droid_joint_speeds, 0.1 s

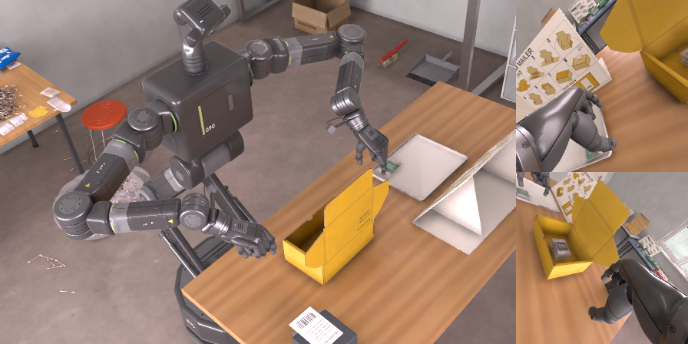R joints 78 72 -76 117 81 -44 6, 469 -227 169, 13 12 -98, 75 64 18, 39, tips 15 9 124, 15 84 125, 6 44 74, -10 40 66, -22 39 59. L joints 74 69 -81 126 45 -70 68, 444 276 103, 0 1 -100, -100 -7 0, 46, tips 15 -5 124, 15 -88 125, 6 -43 74, -10 -40 66, -21 -39 59. Torso joints 266. Base. Camera 1311 -856 1381, -59 46 -66, 69 71 -11

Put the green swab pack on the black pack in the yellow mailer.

[0.00, 0.00, 0.00, 0.00, 0.00, 0.00, 0.00, 0.59, 0.000, 0.000, 0.000, 0.000, 0.000, 0.000, 0.000, 0.000, 0.000, 0.000, 0.000, 0.000, 0.000, 0.000, 0.000, -0.24, 0.58, -0.01, -0.20, 0.07, 0.67, -0.38, 0.51, 0.000, 0.000, 0.000, 0.000, 0.000, 0.000, 0.000, 0.000, 0.000, 0.000, 0.000, 0.000, 0.000, 0.000, 0.000, 0.000, 0.000, 0.000, 0.00]
